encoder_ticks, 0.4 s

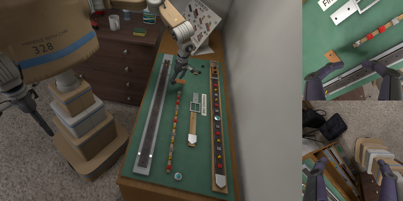R joints 129 35 -116 130 -68 21 3, 308 -236 214, 0 1 -100, -100 1 0, 126, tips 0 -74 146, 0 74 147. L joints 101 33 -130 59 -63 24 -151, 479 418 81, 0 0 -100, 0 -100 0, 39, tips 0 28 130, 0 -27 130. Torso joints 514. Base. Camera 826 -250 757, -40 51 -76, 75 66 4
3516,2445,729,3526,1277,2291,2079,126,0,-74,146,0,74,147,3193,2429,571,2721,1327,2321,326,39,0,28,130,0,-27,130,514,0,0,2048

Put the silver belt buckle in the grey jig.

3519,2447,732,3534,1277,2290,2085,126,0,-74,146,0,74,147,3197,2436,575,2734,1326,2314,330,40,0,28,130,0,-28,131,514,65,37,1981
